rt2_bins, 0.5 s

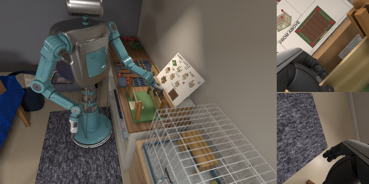R 156 -361 732, -53 -18 -83, 74 -57 -35, 96, tips 15 -12 123, 21 106 124, 4 106 125. L 577 235 950, 3 7 -100, -75 -66 -7, 16, tips 16 -31 124, 21 -62 125, 4 -62 125. Base. Camera 811 -725 1774, -30 70 -65, 85 51 15

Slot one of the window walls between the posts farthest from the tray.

0 128 128 128 128 128 128 0 128 128 128 128 128 128 128 128 128 128 128 140 128 128 128 202 127 128 128 128 128 128 128 128 128 128 128 128
